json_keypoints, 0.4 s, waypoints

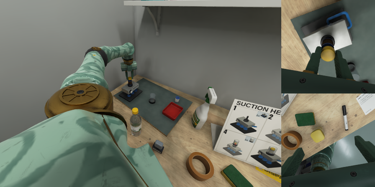R 465 -147 297, 0 0 -100, 9 -100 0, 110. L 322 735 181, 0 0 -100, 98 -21 0, 29. Base. Head 62 41. Camera 69 76 617, 35 67 -65, 88 -47 0
{"right": {"points": [465.2, -147.2, 416.9, 459.3, -82.6, 296.9, 471.2, -212.0, 297.0]}, "left": {"points": [321.7, 735.4, 300.6, 345.9, 730.1, 180.7, 298.2, 740.5, 180.5]}, "base": [0.0, 0.0, 0.000], "head": [1.084, 0.707]}

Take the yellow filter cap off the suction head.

{"right": {"points": [464.8, -147.6, 417.0, 459.0, -83.0, 296.9, 471.0, -212.4, 297.1]}, "left": {"points": [319.7, 676.9, 304.7, 329.8, 674.5, 184.7, 310.3, 678.8, 184.7]}, "base": [0.1, 0.0, -0.001]}
